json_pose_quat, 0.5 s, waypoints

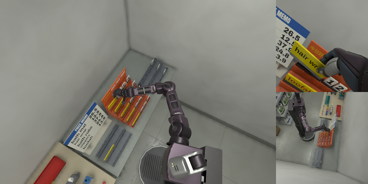R 541 -389 339, 18 7 -98, 95 -27 15, 1, tips 13 32 104, 20 46 105, 6 45 105, -8 35 48, -18 35 43. Base. Camera 240 72 1483, 11 -43 -90, -97 -24 -1
{"arm": {"position": [0.541, -0.389, 0.339], "rotation": [0.025, 0.792, 0.603, 0.094], "gripper": 0.001, "thumb": [0.013, 0.032, 0.104], "index": [0.020, 0.046, 0.105], "middle": [0.006, 0.045, 0.105], "ring": [-0.008, 0.035, 0.048], "little": [-0.018, 0.035, 0.043]}, "base": [0.000, 0.000, 0.000]}

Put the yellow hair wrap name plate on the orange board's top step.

{"arm": {"position": [0.570, -0.430, 0.294], "rotation": [0.024, 0.792, 0.602, 0.098], "gripper": 0.000, "thumb": [0.014, 0.044, 0.100], "index": [0.019, 0.041, 0.103], "middle": [0.005, 0.039, 0.102], "ring": [-0.009, 0.036, 0.047], "little": [-0.018, 0.036, 0.043]}}
